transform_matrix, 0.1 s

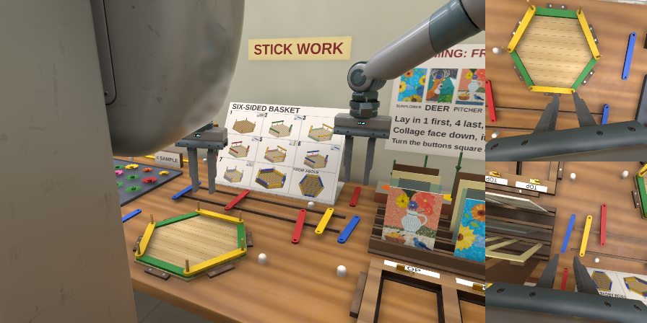R 592 -316 121, 0 0 -100, 19 98 0, 36. L 506 79 91, -1 1 -100, -1 100 1, 36. Base. Camera -237 -238 440, 91 25 -32, 26 -96 -1
right matrix: -0.982 0.189 -0.004 0.592 0.189 0.982 -0.002 -0.316 0.004 -0.003 -1.000 0.121; gripper: 0.036
left matrix: -1.000 -0.011 -0.006 0.506 -0.011 1.000 0.008 0.079 0.006 0.008 -1.000 0.091; gripper: 0.036
base: 0.000 0.000 0.000

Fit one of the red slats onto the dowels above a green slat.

right matrix: -0.982 0.189 -0.004 0.593 0.189 0.982 -0.002 -0.316 0.004 -0.002 -1.000 0.121
left matrix: -0.991 0.137 0.001 0.578 0.137 0.991 -0.001 0.038 -0.001 -0.001 -1.000 0.087
